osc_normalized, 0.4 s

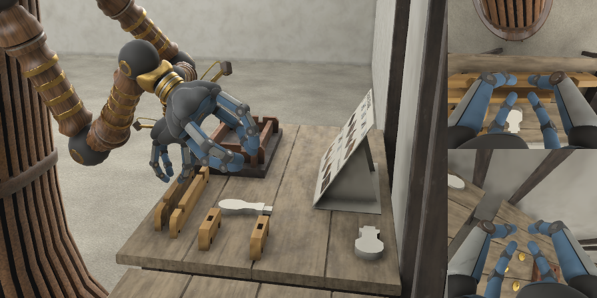R 680 -398 1122, 80 -21 -57, -25 -97 1, 40, tips 0 -30 179, 30 0 179, 0 30 178, -30 0 178. L 387 86 865, 0 0 -100, -74 67 0, 40, tips 0 29 179, 29 0 179, 0 -30 179, -30 0 179. Base. Camera 883 -1448 1500, -21 92 -33, 98 22 0

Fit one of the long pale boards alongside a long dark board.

[0.000, 0.000, 0.000, 0.000, 0.000, 0.000, 0.59, 0.000, 0.000, 0.000, 0.000, 0.000, 0.000, 0.000, 0.000, 0.000, 0.000, 0.000, 0.000, 0.003, 0.001, -0.108, 0.000, 0.000, 0.000, 0.59, 0.000, 0.000, 0.000, 0.000, 0.000, 0.000, 0.000, 0.000, 0.000, 0.000, 0.000, 0.000, 0.000, 0.000, 0.000]
